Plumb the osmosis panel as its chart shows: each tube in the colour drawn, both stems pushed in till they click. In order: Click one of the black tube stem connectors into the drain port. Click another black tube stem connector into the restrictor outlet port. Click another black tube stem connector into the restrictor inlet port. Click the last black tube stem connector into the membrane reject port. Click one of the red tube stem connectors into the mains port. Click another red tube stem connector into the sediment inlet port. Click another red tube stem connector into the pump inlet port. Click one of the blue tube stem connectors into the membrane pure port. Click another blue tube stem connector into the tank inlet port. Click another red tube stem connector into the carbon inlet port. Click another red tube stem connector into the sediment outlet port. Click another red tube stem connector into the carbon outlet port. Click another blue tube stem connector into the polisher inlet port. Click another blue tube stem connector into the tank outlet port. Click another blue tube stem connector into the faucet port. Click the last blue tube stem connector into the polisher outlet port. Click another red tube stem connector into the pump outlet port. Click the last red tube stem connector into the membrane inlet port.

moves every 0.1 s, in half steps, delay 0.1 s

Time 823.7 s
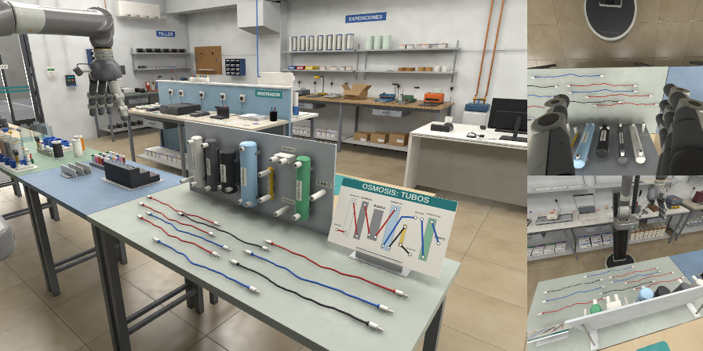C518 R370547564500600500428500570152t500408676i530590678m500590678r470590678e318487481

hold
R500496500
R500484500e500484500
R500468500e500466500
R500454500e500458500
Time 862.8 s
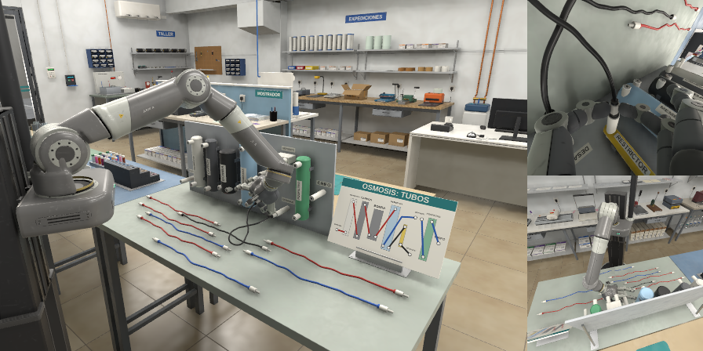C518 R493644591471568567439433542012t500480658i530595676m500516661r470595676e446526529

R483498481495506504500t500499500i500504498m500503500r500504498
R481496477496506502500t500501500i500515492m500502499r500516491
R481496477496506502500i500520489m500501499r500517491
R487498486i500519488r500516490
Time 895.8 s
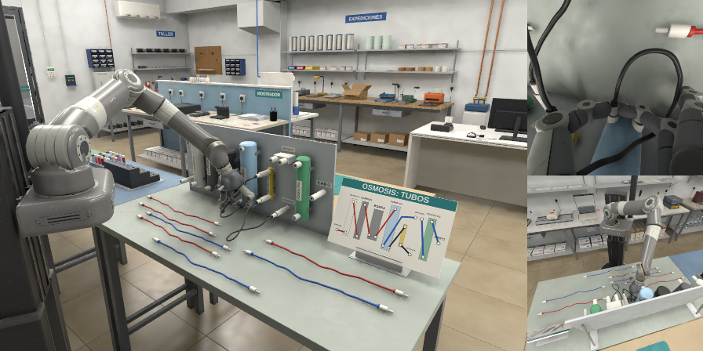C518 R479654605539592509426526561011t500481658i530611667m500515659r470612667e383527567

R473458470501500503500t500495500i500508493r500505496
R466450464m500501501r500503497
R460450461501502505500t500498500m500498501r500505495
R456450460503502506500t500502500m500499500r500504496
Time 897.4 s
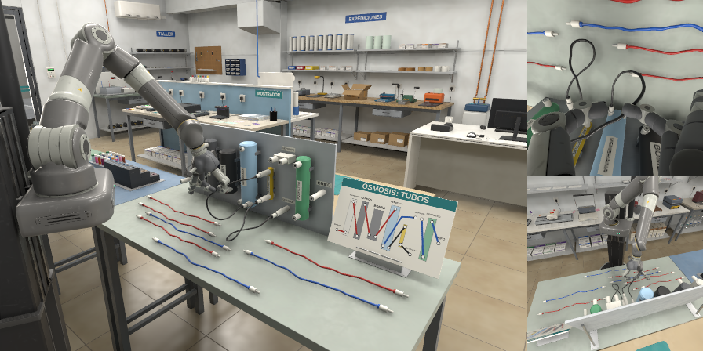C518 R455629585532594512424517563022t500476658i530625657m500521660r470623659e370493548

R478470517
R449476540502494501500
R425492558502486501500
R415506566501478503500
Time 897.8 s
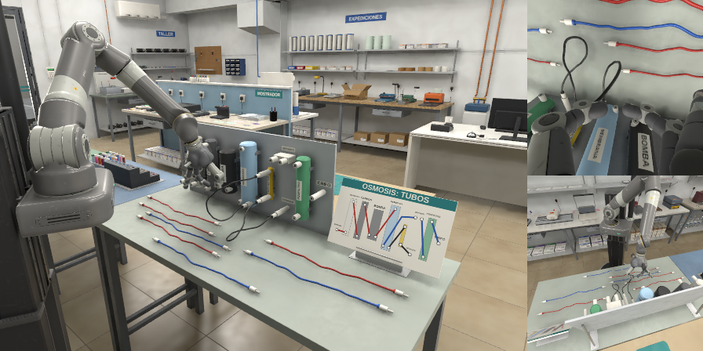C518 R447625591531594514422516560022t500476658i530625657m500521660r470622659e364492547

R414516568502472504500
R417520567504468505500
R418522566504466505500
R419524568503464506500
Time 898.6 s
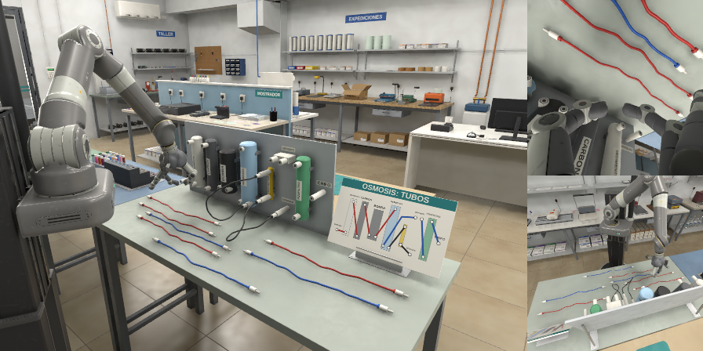C518 R412633620514595528402509518022t500476658i530625657m500522660r470622659e361494548

R422522575502456508500
R424520574501454510500
R424518574501454510500
R425520577502456508500
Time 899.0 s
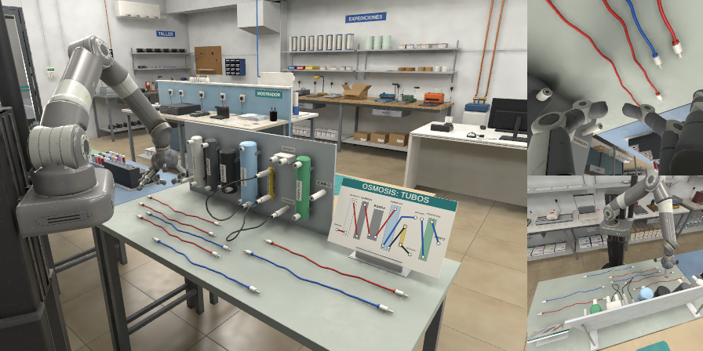C518 R392638638496595530402503479022t500476658i530625657m500522660r470622659e364500554

R423522576500456507500
R425524577500458507500
R428528576500460507500
R433534572499464506500
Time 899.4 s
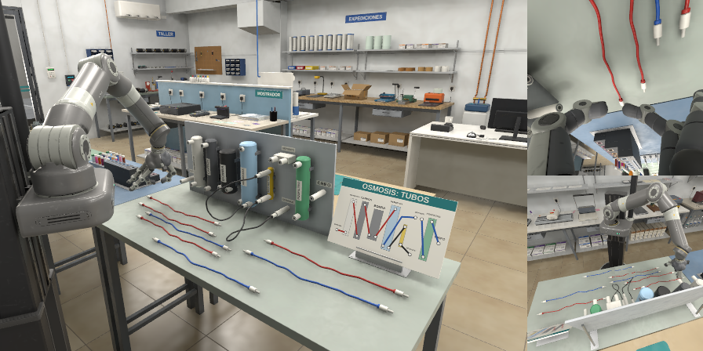C518 R374644655482595526415498448022t500476658i530625657m500522660r470622659e366514562

R435538568499468506500
R445548558500474504500
R458560548502480501500
R473556531502488501500
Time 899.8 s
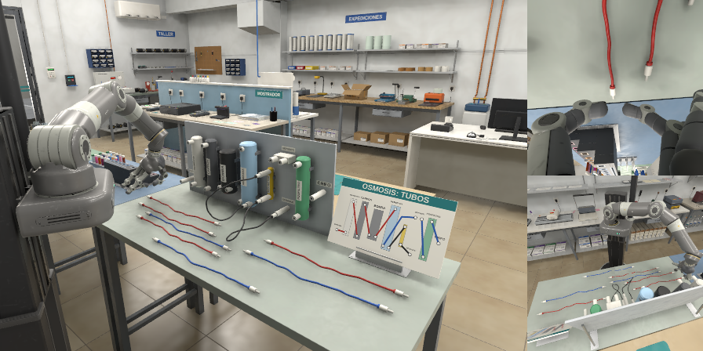C518 R362651668474595519428494431022t500476658i530625657m500522660r470622659e366536570

R487542514
R498522503
hold
R502500501
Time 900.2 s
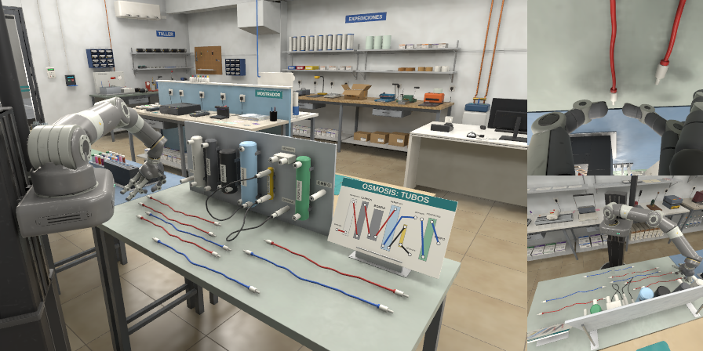C518 R358661672473594518431494427022t500476658i530625657m500522660r470622659e367550572

hold
hold
R499510497
R498522499
R498532499501500498500
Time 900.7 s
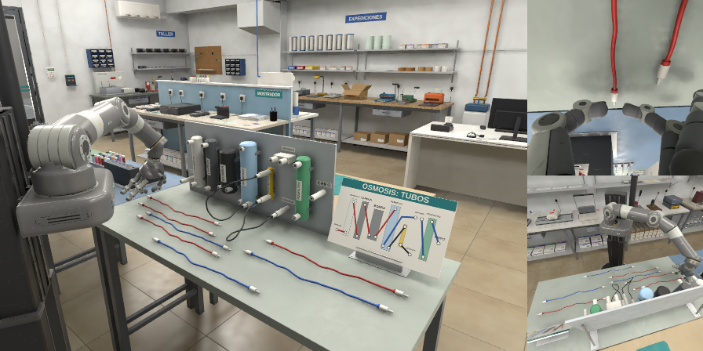C518 R358662672473594519431494428022t500476658i530625657m500522660r470622659e367550572

R500536500
R498530499
R500518500
R500506500
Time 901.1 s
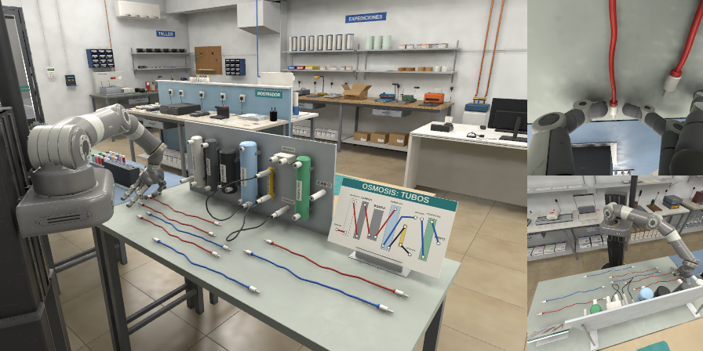C518 R358669672473595519431495427022t500476658i530625657m500522660r470622659e367556573

hold
hold
Rt500504501m500495500r500503498
hold
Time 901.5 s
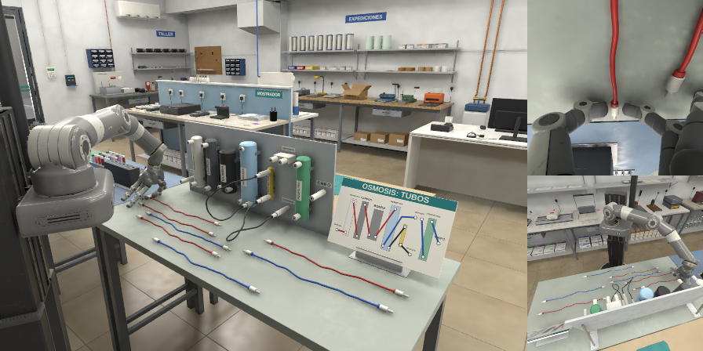C518 R358669672474594519431496428021t500477657i530625657m500521660r470622659e367556573

Rm500495500
Rt500503501m500495500
Rt500503501m500495500
Rm500495500
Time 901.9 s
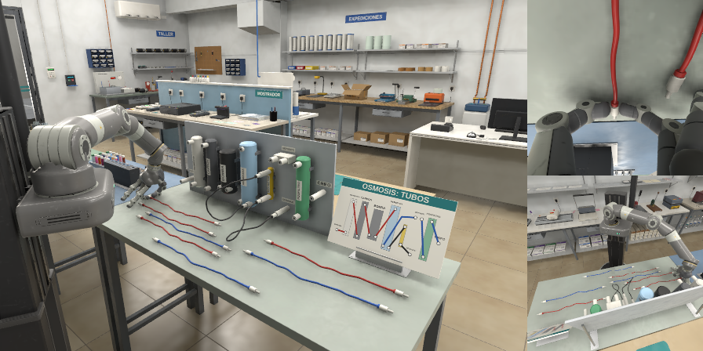C518 R358669672474594519431496428011t500481658i530625657m500515660r470624657e367557573

Rt500502498i500498501m500494496r500499501
Rt500507495i500495505m500486491r500494505
Rt500511493i500493506m500479486r500493506
Rt500511493i500492506r500492506
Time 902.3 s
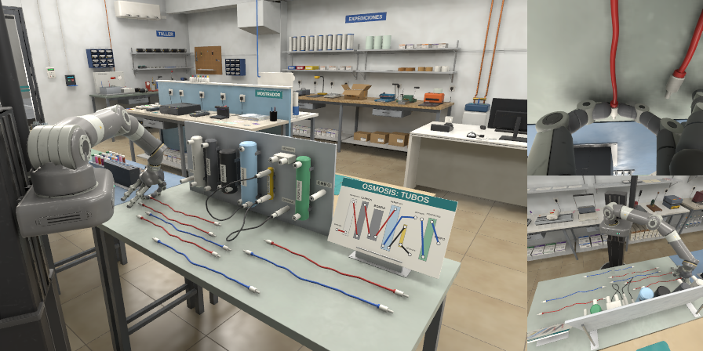C518 R358669672473595519431495427007t500482657i530623658m500513659r470621660e367557573

Rt500513494i500492506m500479488r500492506
Ri500492506r500492506
Rm500479487r500492505
Ri500492506r500492505
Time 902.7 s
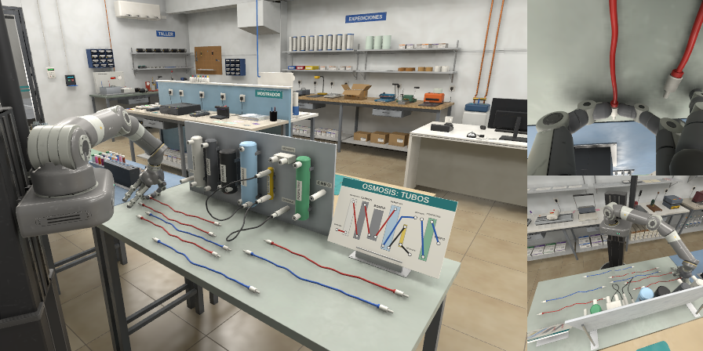C518 R358669672473595518431494428007t500483657i530621660m500513660r470612667e367557573

Rt500512493r500492505
R502496501503502499500t500517490m500472481r500492505
R502476501503506499500t500520487i500492506m500468475r500492505
R502454501503518499500t500521486i500492506m500466474r500493504e489434496
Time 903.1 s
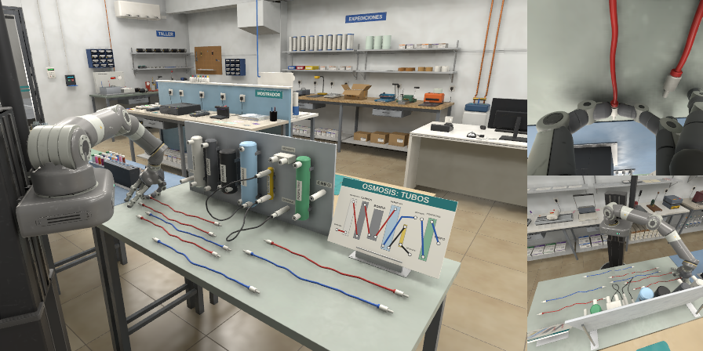C518 R358669672473594518431494428007t500483657i530619661m500513660r470604672e367556573

R501434498501536498500t500521487i500492505m500467475r500495502
R503428495500550500500i500492505
R507434495498556503500t500521486i500492505m500466473r500498501
R514444492496556507500t500521486i500492505r500498501
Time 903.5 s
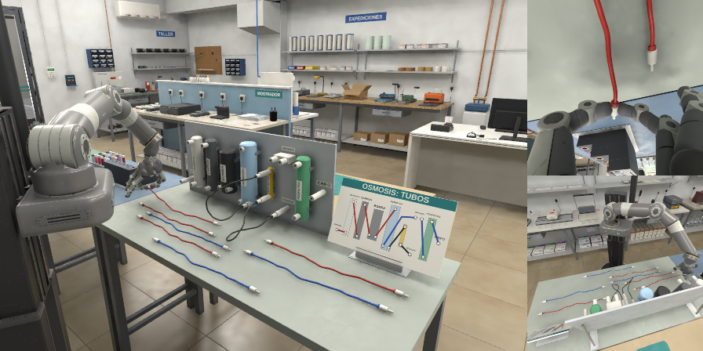C518 R359655671479594527412494452006t500484657i530607670m500513660r470596676e362539571

R522452490496554507500i500492504
R529462489498554508500i500492504r500499500
R539480485498556508500
R545500482498556511500
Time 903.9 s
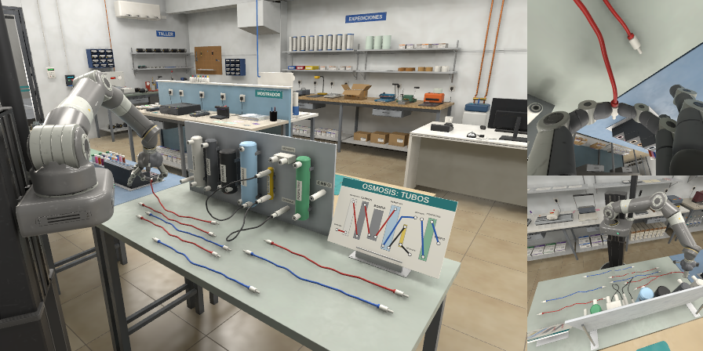C518 R363646670485594532401488488006t500484657i530599674m500513660r470594677e357527567

R550512483501554510500
R550518483502552508500
R550518485502554508500
R554518495503554506500
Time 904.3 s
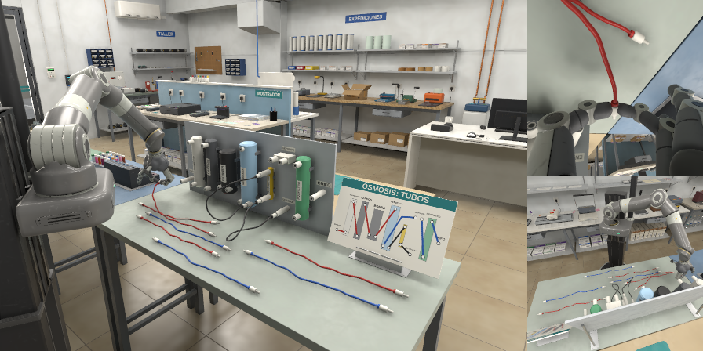C518 R375648666493592537408480534006t500484657i530596676m500513660r470594676e355524566

R558516508503548506500e503520506
R554512518504538505500
R544506523502520501500
R525500521500506500500
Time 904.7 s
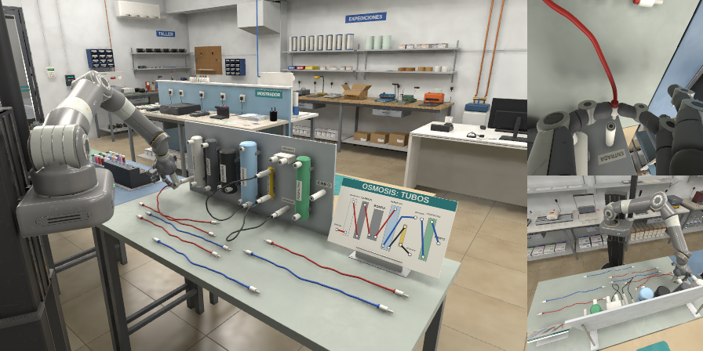C518 R388651668502591541425474562006t500484657i530596676m500513660r470594676e355528567

Rt500519488i500497501m500468476r500499501
R503498502t500516491i500493503m500472481r500494502
Rt500513493i500491503m500477485r500492503
Rt500510495i500495502m500482489r500495502
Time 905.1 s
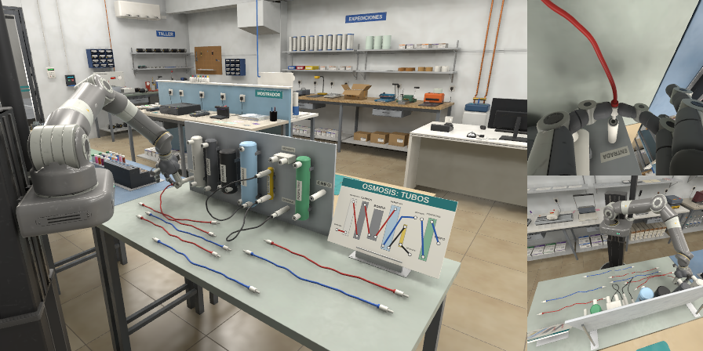C518 R390651671503592540426475562006t500483657i530592677m500513660r470591678e357531568

R502500501i500501500r500501500
R506500506499502502500i500504499r500504498
R509500508498504503500
R508500509i500503499r500504498
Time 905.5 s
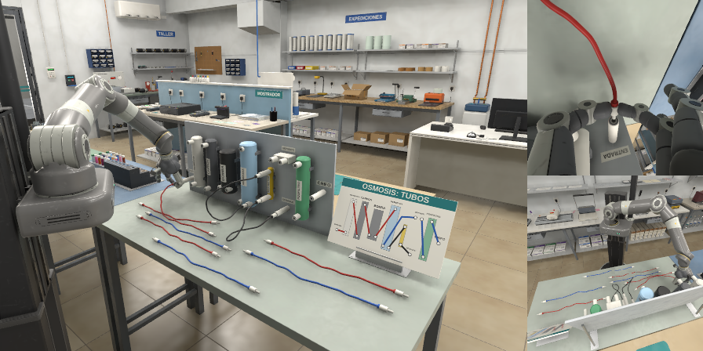C518 R391651671502592540427475563007t500483658i530591678m500513661r470590678e357532568

R507498508
R505498507
R506500506
R506502506
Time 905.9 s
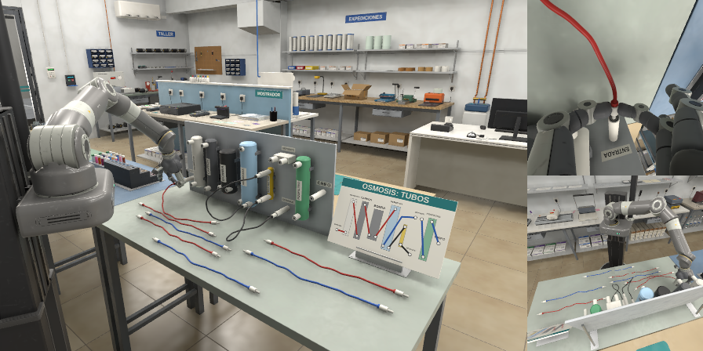C518 R392651673502592539427474564007t500483658i530593677m500513661r470593676e359534569

R506500506
R508498507t500511494i500501499m500481488r500501500
R509498508t500513493m500477485
R511498509t500516491m500474482
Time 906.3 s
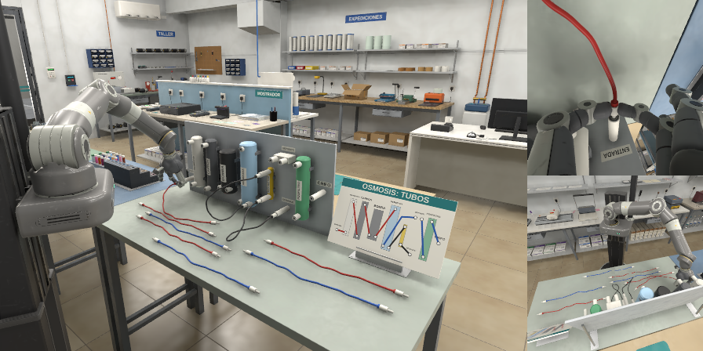C518 R393651674502592539427474564007t500483657i530594677m500513660r470594676e360535569

R511498509t500518489m500471479
R509498505t500520488m500468476
Rt500521486m500465473
hold
